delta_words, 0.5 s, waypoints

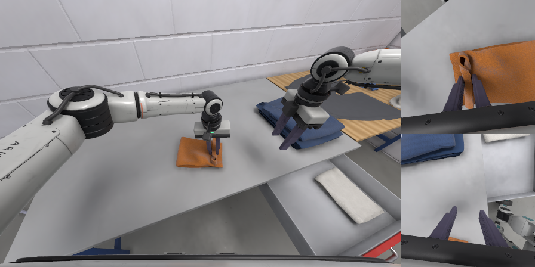R 289 376 310, 0 100 0, 3 0 -100, 56. L 59 499 341, 12 99 -1, -99 12 6, 20. Base. Head 0 48. Camera 1329, 0 74 67, 100 0 0

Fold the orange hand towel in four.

R right 0 L right 11 up 1 near 1 tipaway 0 open 20 B500500500
